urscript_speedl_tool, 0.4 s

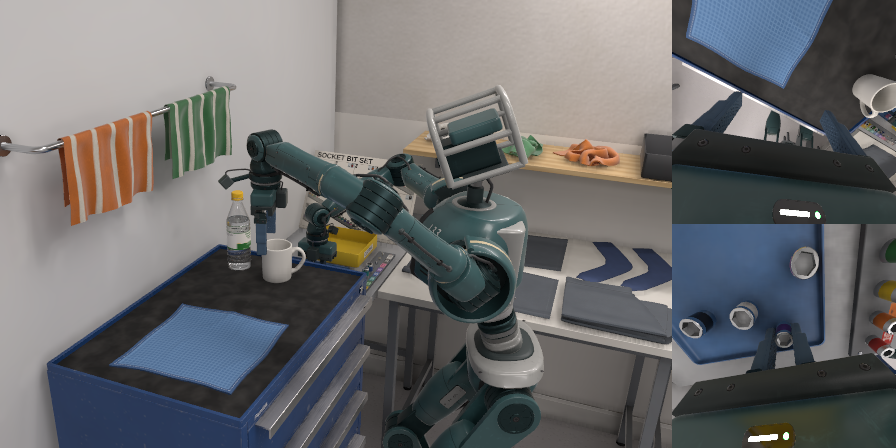R -38 944 1896, 1 100 -1, 93 -1 -37, 22. L -139 588 1371, 0 100 0, 7 0 100, 110. Base. Camera 973, 1 37 93, 100 -2 0

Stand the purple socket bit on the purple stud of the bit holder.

speedl(in_tool([0.004, 0.008, -0.114, 0.02, -0.02, -0.02]), a=5) # right
rq_move(255) # right
speedl(in_tool([0.000, 0.000, 0.000, 0.00, 0.00, 0.00]), a=5) # left
rq_move(0) # left
set_base([0.000, 0.000, 0.000])
